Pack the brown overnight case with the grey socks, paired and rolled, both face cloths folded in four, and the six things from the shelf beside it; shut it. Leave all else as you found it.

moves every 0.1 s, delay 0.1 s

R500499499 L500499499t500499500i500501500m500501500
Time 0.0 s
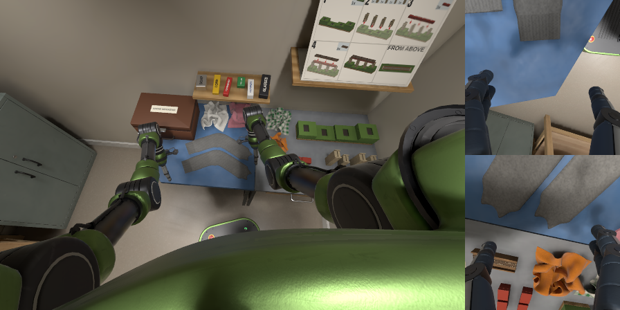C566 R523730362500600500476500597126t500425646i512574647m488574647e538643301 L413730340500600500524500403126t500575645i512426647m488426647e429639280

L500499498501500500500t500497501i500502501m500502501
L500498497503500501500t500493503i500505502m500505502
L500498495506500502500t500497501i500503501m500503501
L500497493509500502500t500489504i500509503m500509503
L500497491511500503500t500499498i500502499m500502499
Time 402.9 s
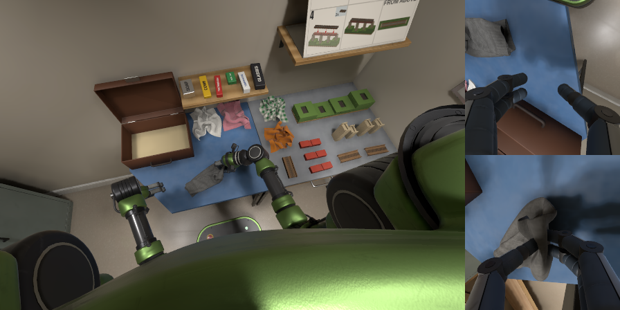C566 R489723332463593503593537495006t500488644i512510645m488511645e556658251 L415718302529589534417541462042t500530645i512471647m488471646e456656215

R487481496500495495500
R486481496500494495500
R485481496500494495500
R485481496500495495500m500486494
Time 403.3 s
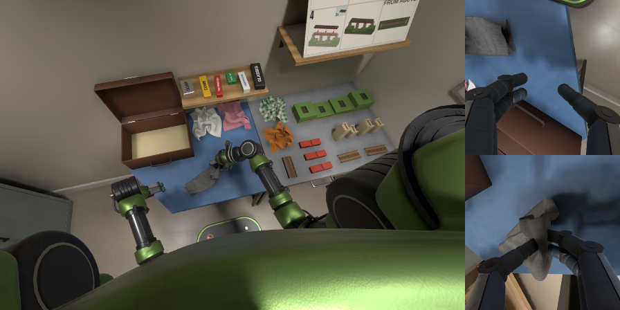C566 R484717331469595501595531500006t500488643i512510645m488511645e556659254 L415718302529589534417541462042t500530645i512471647m488471646e456656215

R484482496500495495500
R484482495500495496500
R485484495500495496500
R485485496500496496500
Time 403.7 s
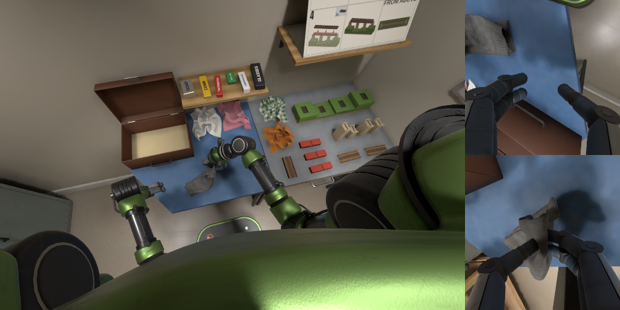C566 R479711330475597499596526506006t500488643i512511646m488511646e554659258 L415718302529589534417541462042t500530645i512471647m488471646e456656215

R487488496500496496500
R490490497
R494494498500498499500
hold
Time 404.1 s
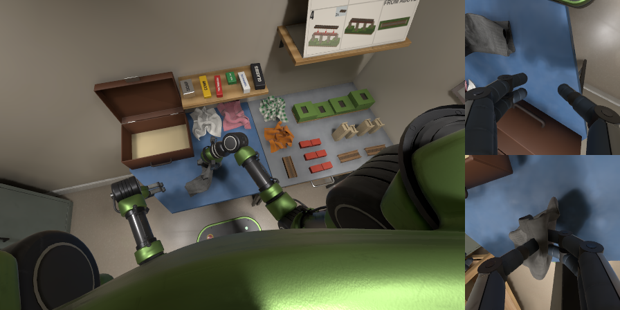C566 R474707329479598498597521511006t500488643i512511646m488511646e552659261 L415718302529589534417541462042t500530645i512471647m488471646e456656215

hold
R501499498
hold
hold
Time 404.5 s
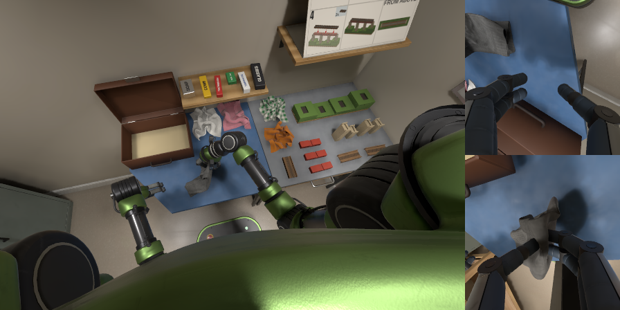C566 R474706329479598498597521511006t500488643i512511646m488511646e552659262 L416718302529589534417541462042t500530645i512471647m488471646e456656215

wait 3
R503502500
R505504501500501501500
R509508501500502502500
R512510502500503503500
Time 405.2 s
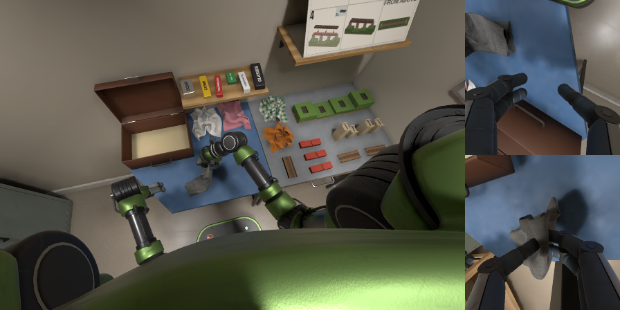C566 R474707329479598498597521511006t500488643i512511646m488511646e552659261 L416718302529589534417541462042t500530645i512471647m488471646e456656215

R514513502500503503500
R515514502500504503500
R516515502500504503500
R516515502500504504500
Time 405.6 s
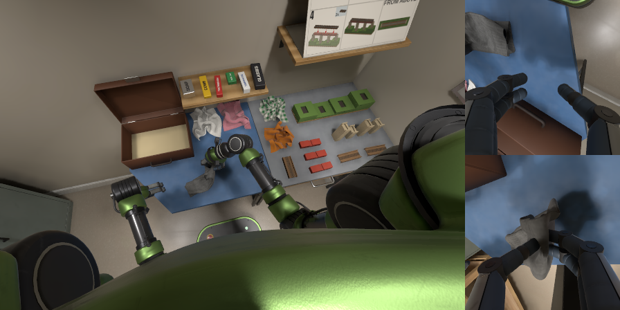C566 R478711330475597498597525507006t500488643i512511646m488511646e554659258 L416718302529589534417541462042t500530645i512471647m488471646e456656215

R515515502500504504500
R515515502500504504500
R515515502500504504500
R515515502501504504500
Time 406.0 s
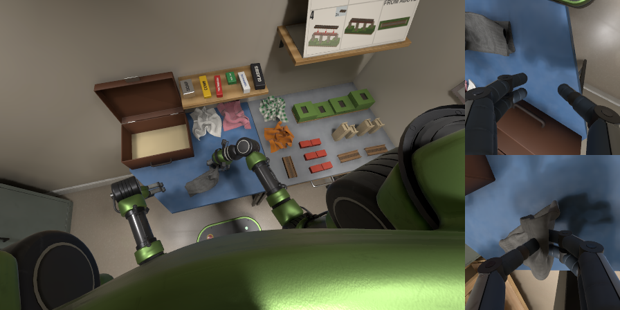C566 R483716331471596499596529503006t500488643i512511646m488511646e555659255 L415718302529589534417541462042t500530645i512471647m488471646e456656215

R515516502501504504500
R515516502501504504500
R515516501500504505500
R515516501500504505500
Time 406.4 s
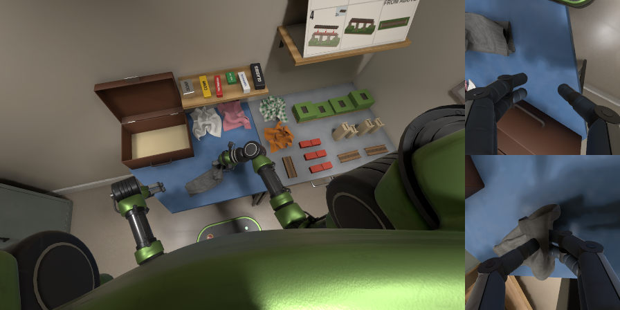C566 R488721332466594501594534498006t500488643i512511646m488511646e555658253 L415718302529589534417541462042t500530645i512471647m488471646e456656215

R515516501500503504500
R515516501501503504500
R514515501501504504500
R513514500501504504500
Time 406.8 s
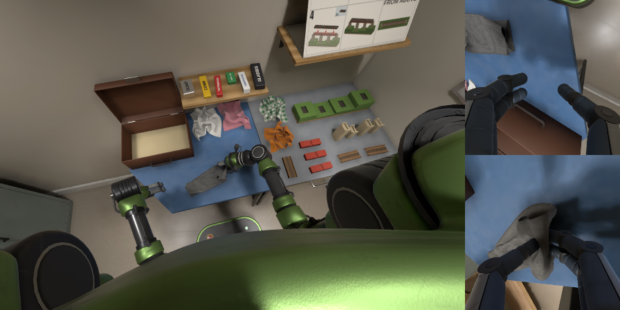C566 R493727333461592502592539495006t500488643i512511646m488511645e555658251 L415718302529589534417541462042t500530645i512471647m488471646e456656215

R511512500500503503500
R508509500500502502500
R505505499
hold
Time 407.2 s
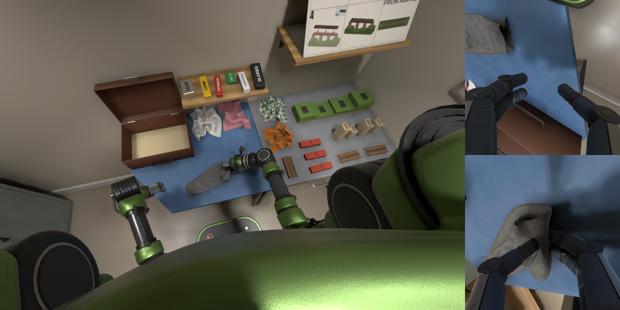C566 R498726332458590505590543491006t500488643i512510646m488511645e555653249 L417712302529589534417541462042t500530645i512471647m488471646e457650214

hold
hold
Rt500514494i500488495m500488495 L501499500500497499500
Rt500512495i500490496m500490496 L502499500500494499500
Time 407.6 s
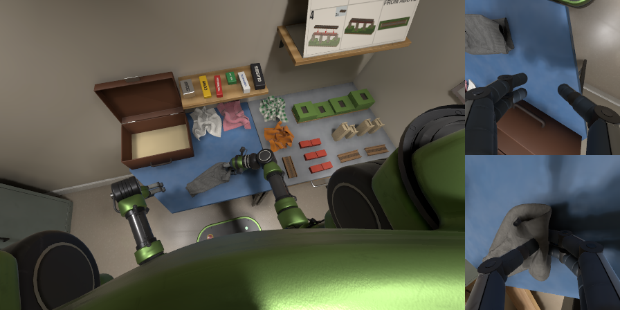C566 R497732333457590505590543491006t500488643i512510646m488511645e554658250 L415718302529589534417541461042t500530645i512471647m488471646e456656215

R500500500500500501500t500509497i500494498m500493498 L503498501499489498500
Rt500501500i500501500m500501500 L504498501499485497500
Rt500495502i500506501m500505501 L505498502499482496500
R501499499t500493502i500507501m500507501 L506498503500481496500
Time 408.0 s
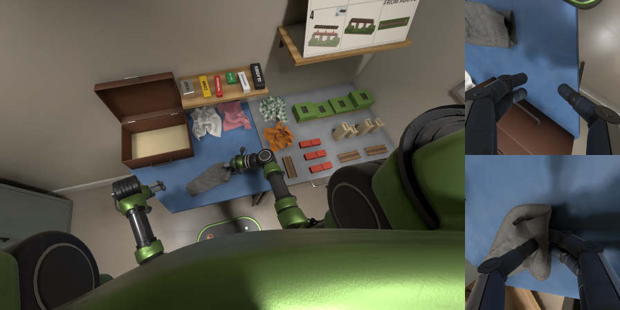C566 R499726332457590505590544490009t500487644i512512646m488513646e555653249 L417712302527589537424543451042t500530645i512471647m488471646e456650214

Rt500492501i500507500m500507500 L506498503500480496500
R501499499500501500500t500493500i500505500 L507498503500479496500
R501499499t500496500 L507498502499479496500
R502499499t500497500i500504500m500503500 L508498502499479496500t500499500i500501500
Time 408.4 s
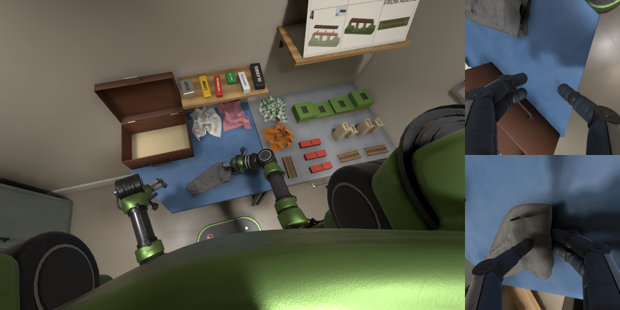C566 R498732333457590505589544490025t500478646i512520647m488520646e554658250 L418717304521588543441546434042t500530645i512471647m488471646e455656214

L508498503499479496500m500501500
R502499499t500498500i500504500m500504500 L508499503500479496500
Rt500498500i500502500 L509499504500479496500
R502499499t500498500i500502500m500503500 L509500503499480496500
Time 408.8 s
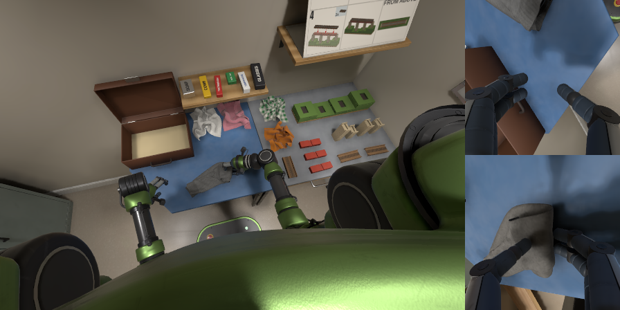C566 R498732333457590505589544490030t500476646i512523647m488523646e554658250 L421716305514587546461548421041t500529645i512472647m488472646e454656214

R502499499 L510499503498480497500
R503498500t500498500i500502500m500502500 L510499503498479497500
R503498500500500499500 L511499504498479498500
R504497499500500498500t500498500i500502500m500502500 L511500504497479498500
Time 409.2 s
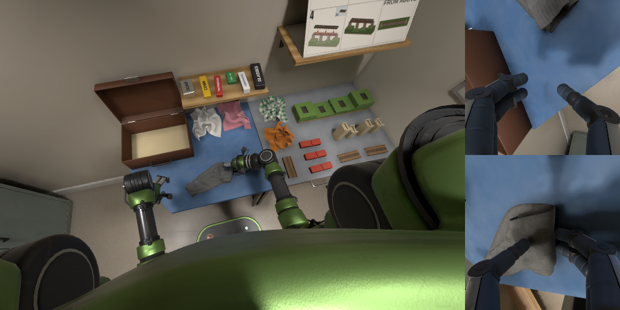C566 R499731333457590505589544490035t500474646i512525647m488526647e554658250 L424716307505588547484547413040t500529645i512472647m488472646e452656214

R505497499 L511500505497479498500
R505497498500500498500t500498500i500502500m500502500 L512499504497479498500
R506497499 L513499504497479498500
R506497498500500498500t500498500i500502500m500502500 L513499504497479499500
